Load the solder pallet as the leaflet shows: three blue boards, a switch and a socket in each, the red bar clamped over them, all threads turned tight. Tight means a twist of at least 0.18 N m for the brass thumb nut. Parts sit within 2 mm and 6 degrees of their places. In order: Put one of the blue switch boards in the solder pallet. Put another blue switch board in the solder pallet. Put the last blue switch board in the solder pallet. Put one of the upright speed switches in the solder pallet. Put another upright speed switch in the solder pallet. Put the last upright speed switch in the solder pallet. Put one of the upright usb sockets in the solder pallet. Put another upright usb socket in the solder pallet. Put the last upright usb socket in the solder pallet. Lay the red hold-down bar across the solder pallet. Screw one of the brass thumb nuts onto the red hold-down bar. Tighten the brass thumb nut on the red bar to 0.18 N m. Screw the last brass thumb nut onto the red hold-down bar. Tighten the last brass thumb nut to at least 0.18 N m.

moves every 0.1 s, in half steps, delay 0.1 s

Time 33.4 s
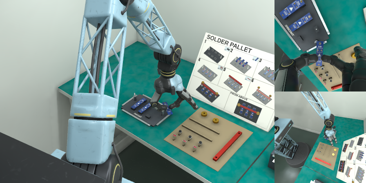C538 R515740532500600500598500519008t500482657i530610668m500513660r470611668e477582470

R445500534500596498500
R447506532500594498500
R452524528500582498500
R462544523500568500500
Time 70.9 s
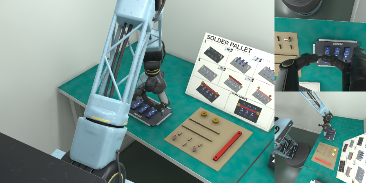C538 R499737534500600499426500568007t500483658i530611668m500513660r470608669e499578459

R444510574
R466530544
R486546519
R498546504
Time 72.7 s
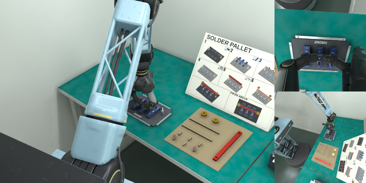C538 R490749547499600499426500567007t500483658i530611668m500513660r470608669e495591474

R500500500
hold
hold
Rt500502499i500503498m500498499
Rt500501500i500501499m500499500
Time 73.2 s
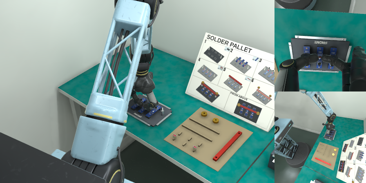C538 R490749547499600499426500567007t500483658i530611668m500513660r470608669e495591474

Rt500499500i500501500m500501500
Ri500499501
Rt500498500m500502500
Ri500504497m500503500r500506496
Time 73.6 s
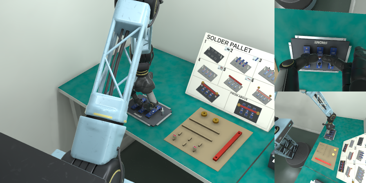C538 R490749547499600499426500567009t500482658i530611668m500514660r470608669e495591474

Ri500509493r500511492
Rr500512491
Ri500506495r500510493
Ri500506495r500506495
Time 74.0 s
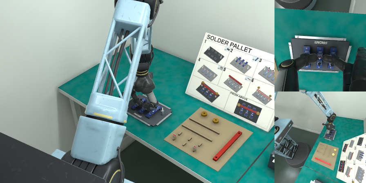C538 R490749547499600499426500567012t500481658i530620662m500517660r470621660e495591474

Rr500503497
Rr500501499
Ri500502498r500505496
Rr500505496
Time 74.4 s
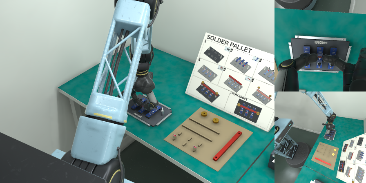C538 R490749547499600499426500567013t500481658i530624658m500517660r470620661e495591474

R500490498
R500478498
R509466487r500501499
R522458470
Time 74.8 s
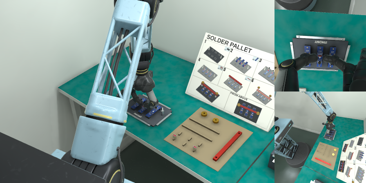C538 R490745546499600499426500567013t500481658i530625657m500517660r470623658e495589472

R543466439
R561480411
R575496392
R581500386500502500500
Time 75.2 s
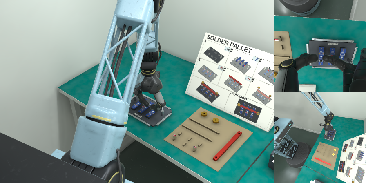C538 R499741533499600499426500567013t500481658i530625657m500517660r470623658e498582464

R579500384
R579500386500500498500
R570510399
R555524418
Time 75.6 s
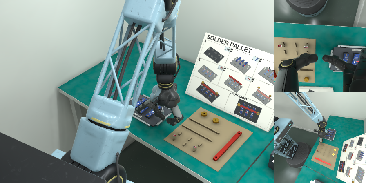C538 R515741511500600500426500568013t500481658i530625657m500517660r470623658e506575451

R534532451
R516530477
R502520496
hold
